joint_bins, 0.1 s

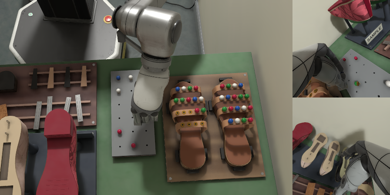R joints 87 30 -58 91 -125 95 -108, 630 56 301, 0 0 -100, 100 0 0, 104, tips 9 -10 133, 25 112 135, 7 113 135, -11 113 131. L joints 6 46 -6 112 38 -67 16, 592 441 49, 7 0 -100, -99 12 -7, 0, tips 18 -40 123, 19 -60 124, 7 -47 72, -11 -44 65. Torso joints 746. Base. Camera 862 483 839, -37 -5 -93, -9 100 -2

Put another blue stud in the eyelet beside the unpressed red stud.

128 128 128 128 128 128 128 255 128 128 128 128 128 128 128 128 128 128 128 128 128 134 136 125 138 127 122 1 128 128 128 128 128 128 128 128 128 128 128 128 128 128 128 128
